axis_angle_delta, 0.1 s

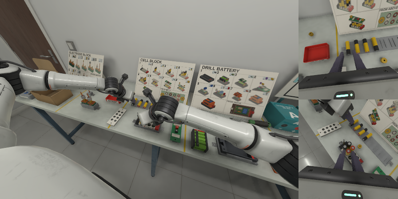R 447 210 92, 34 47 -82, 81 -58 0, 25. L 557 391 64, 57 10 -82, 16 -99 0, 37. Base. Head 27 40. Camera 146 39 515, 68 35 -64, 46 -89 0

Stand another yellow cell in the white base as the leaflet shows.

right position: -0.4 -1.2 3.2; rotation: -0.05 0.00 -1.00 0.5
head: -0.1 0.0
